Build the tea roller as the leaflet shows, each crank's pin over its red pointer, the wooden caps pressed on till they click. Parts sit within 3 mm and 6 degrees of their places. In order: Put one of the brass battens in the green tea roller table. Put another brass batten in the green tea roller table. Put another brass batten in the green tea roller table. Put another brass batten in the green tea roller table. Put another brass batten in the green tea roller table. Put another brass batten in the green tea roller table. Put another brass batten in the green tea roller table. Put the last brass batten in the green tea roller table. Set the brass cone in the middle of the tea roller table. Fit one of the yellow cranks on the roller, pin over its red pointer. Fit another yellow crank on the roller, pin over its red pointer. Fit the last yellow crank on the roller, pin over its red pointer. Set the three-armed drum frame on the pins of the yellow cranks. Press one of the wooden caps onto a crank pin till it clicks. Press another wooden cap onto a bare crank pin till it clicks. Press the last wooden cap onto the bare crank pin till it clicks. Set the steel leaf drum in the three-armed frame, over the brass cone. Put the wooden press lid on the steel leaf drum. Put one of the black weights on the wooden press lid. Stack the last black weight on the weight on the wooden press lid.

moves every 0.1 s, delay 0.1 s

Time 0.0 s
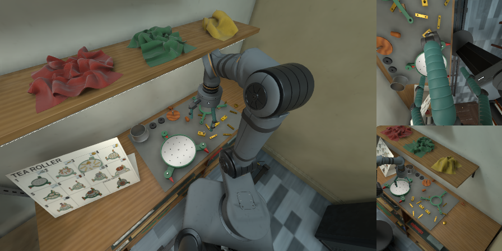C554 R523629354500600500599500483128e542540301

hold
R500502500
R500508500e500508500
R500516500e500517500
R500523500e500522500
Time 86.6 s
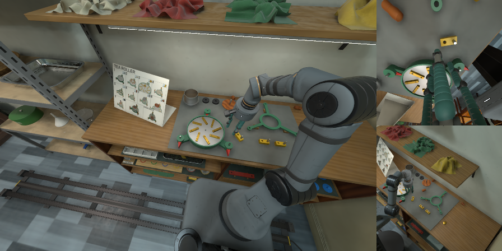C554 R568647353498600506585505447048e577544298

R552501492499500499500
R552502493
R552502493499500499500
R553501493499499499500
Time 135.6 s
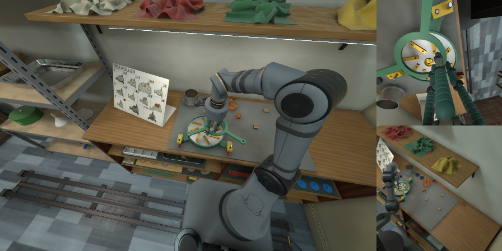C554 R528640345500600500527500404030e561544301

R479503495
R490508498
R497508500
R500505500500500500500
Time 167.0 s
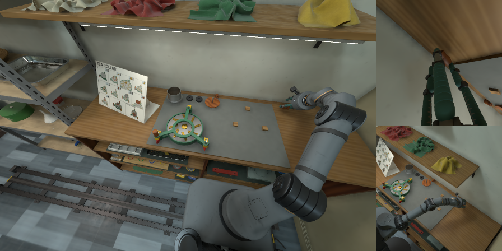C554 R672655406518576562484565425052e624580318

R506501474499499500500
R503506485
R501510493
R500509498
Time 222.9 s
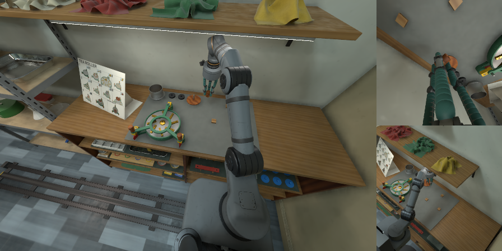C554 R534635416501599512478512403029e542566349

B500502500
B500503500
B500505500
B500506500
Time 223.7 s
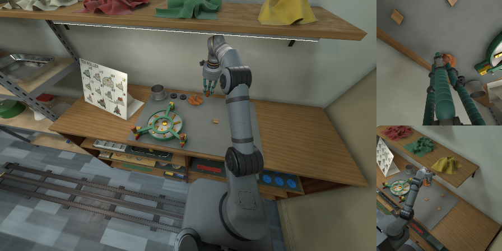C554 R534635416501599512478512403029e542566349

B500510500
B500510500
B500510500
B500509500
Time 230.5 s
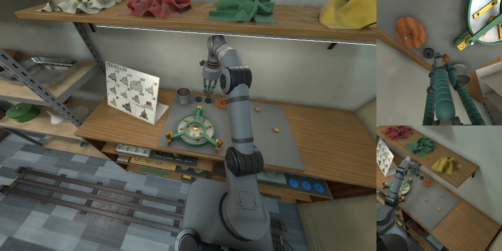C554 R534635416501599512478512403029e541566349

B500502500
B500504500
B500506500
B500507500
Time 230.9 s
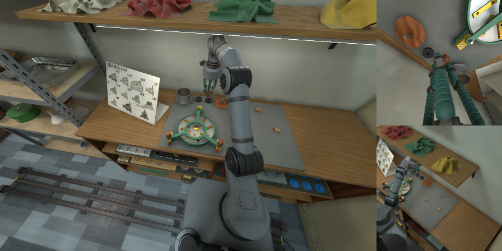C554 R534634416501599512478512403029e542566349

B500508500
B500509500
B500510500
B500510500
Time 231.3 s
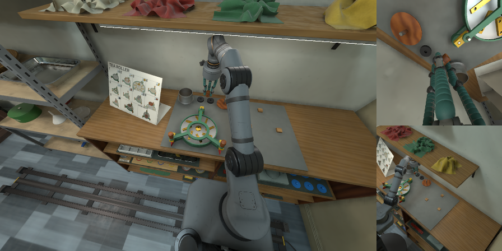C554 R534635416501599512478512403029e542566349

B500510500
B500510499
B500510499
B500509500
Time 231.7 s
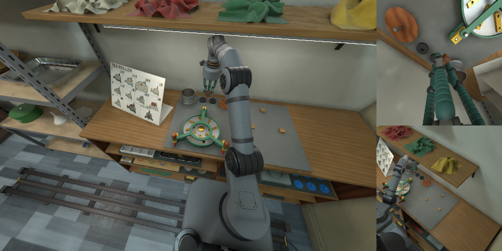C554 R534634416501599512478512403029e542566349

B500508500
B500506500
B500505500
B500504500
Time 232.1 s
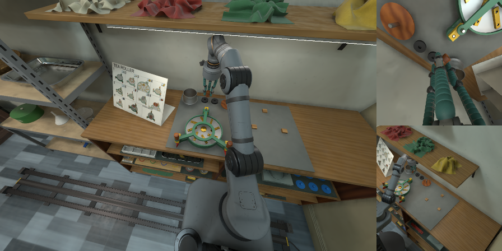C554 R534635416502599512478512403029e542566349

hold
hold
B500501500
B500503500
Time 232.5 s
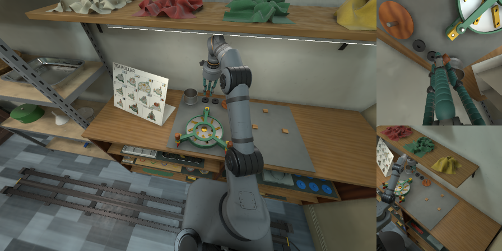C554 R534635416501599512478512403029e541566349

B500505500
B500506500
B500507500
B500508500
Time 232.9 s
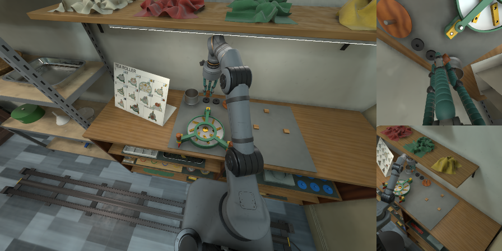C554 R534635416501599512478512403029e542566349

B500509500
B500510500
B500510499
B500510499
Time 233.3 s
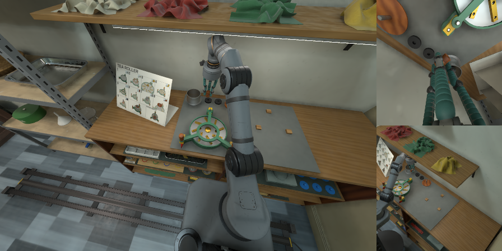C554 R534634416501599512478512403029e542566349

B500510500
B500510500
B500509500
B500508500
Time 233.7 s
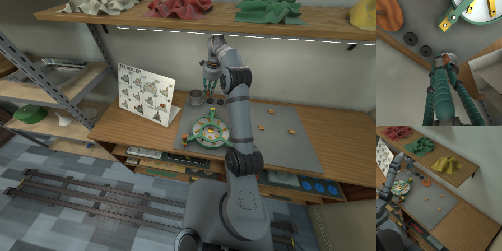C554 R534634416501599512478512403029e542566349

B500507500
B500505500
B500504500
hold
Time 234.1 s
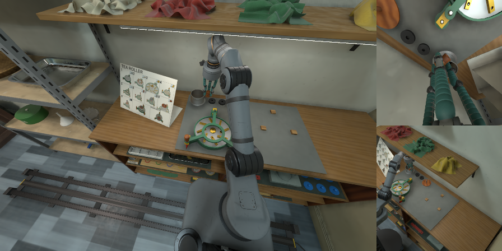C554 R534635416502599512478512403029e542566349

hold
B500501500
B500503500
B500505500
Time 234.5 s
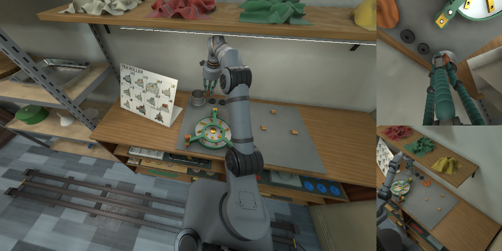C554 R534635416501599512478512403029e541566349

B500506500
B500507500
B500508499
B500510499
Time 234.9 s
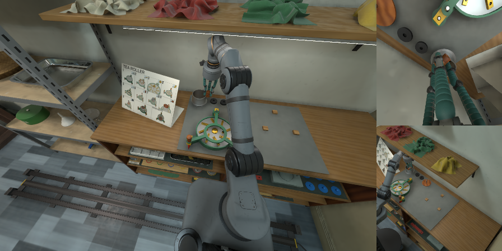C554 R534634416501599512478512403029e542566349

B500510500
B500510500
B500510500
B500510500
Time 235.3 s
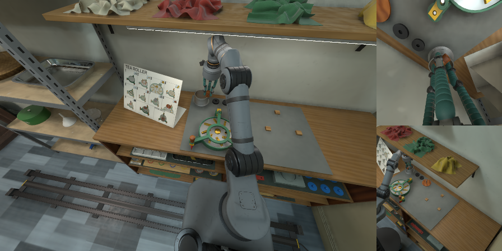C554 R534635416501599512478512403029e542566349

B500509500
B500508500
B500506500
B500504500
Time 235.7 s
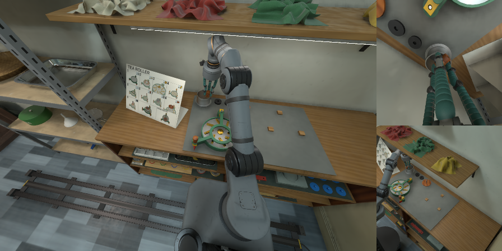C554 R534634416502599512478512403029e542566349

B500503500
hold
hold
hold
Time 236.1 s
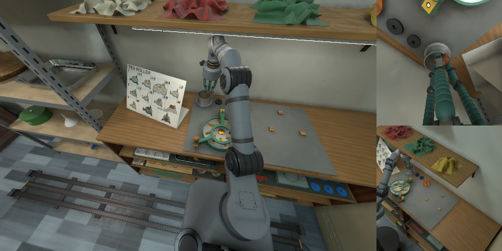C554 R534635416501599512478512403029e542566349

hold
hold
hold
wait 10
R501501499502498501500
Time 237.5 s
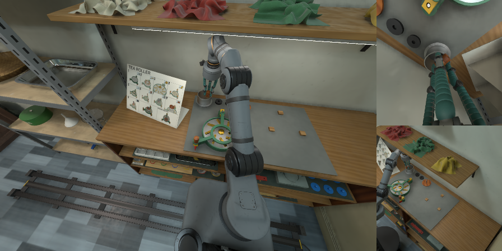C554 R534635416501599512478512403029e541566349

R503501497504497502500
R505500495507495503500
R506499494509493505500
R507500493512491506500
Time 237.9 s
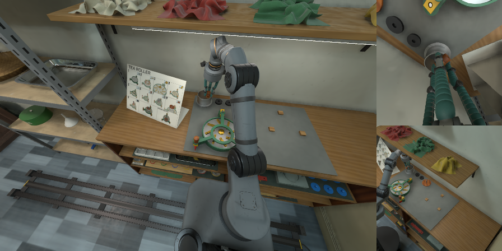C554 R535635415499598518482517403029e545561343

R508500492513490507500
R508499491513490507500
R507500491513489507500
R507500491513489507500
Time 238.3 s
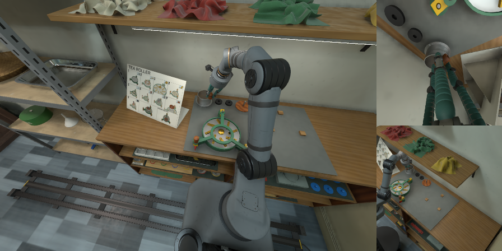C554 R538635412486593535493534406029e556551329

R507500491513489507500
R507499491513489507500
R508499491514489507500
R508499491514489507500
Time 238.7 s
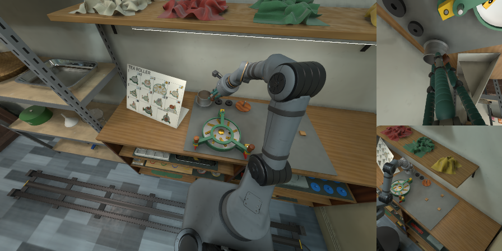C554 R541635407471582549503552415029e568548319

R508498491513489507500
R506497492514489507500
R505498492514489507500
R506498492515489507500
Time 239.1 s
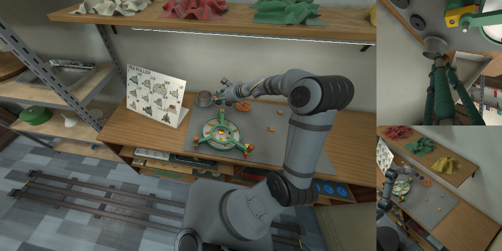C554 R545635403456569558510568427029e580553311

R507497492515489508500
R507497492515489508500
R508498491514489507500
R508498490514489507500
